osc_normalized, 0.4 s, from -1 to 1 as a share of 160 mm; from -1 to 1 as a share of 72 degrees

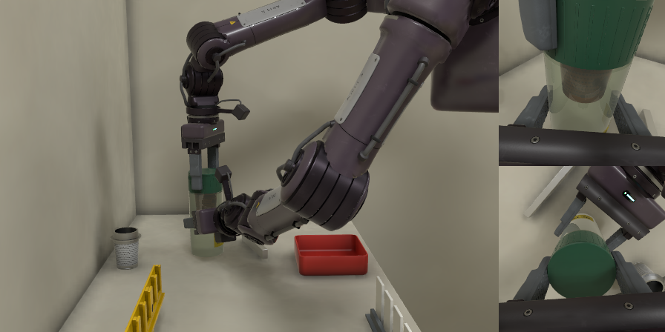R 619 -45 157, 0 0 -100, -15 99 -1, 69. L 623 -48 68, 80 -54 -27, -56 -83 0, 68. Base. Camera -86 1004 414, 49 -85 -18, -87 -49 -1

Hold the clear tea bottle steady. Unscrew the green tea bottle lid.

[-0.004, -0.001, 0.002, -0.001, 0.001, 0.648, -0.07, 0.000, 0.000, 0.000, 0.000, 0.000, 0.000, -0.06, 0.000, 0.000, 0.000]
